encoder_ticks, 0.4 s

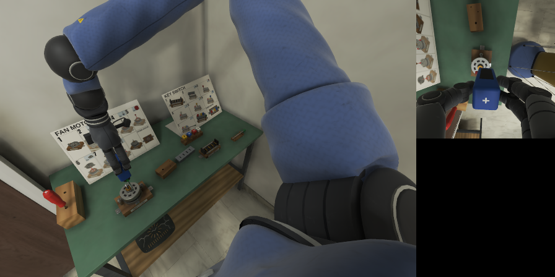R joints 123 25 -119 123 -58 19 0, 613 -29 286, -2 8 -100, -99 -11 1, 35, tips 0 -29 176, 15 29 178, -15 29 178. Torso joints 756. Base. Camera 122 -57 757, 57 -45 -69, -62 -79 0
3452,2330,697,3445,1390,2259,2048,35,0,-29,176,15,29,178,-15,29,178,756,0,0,2048

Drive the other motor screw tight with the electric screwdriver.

3455,2359,674,3425,1383,2266,1993,21,0,2,163,15,4,170,-15,4,169,757,0,0,2048
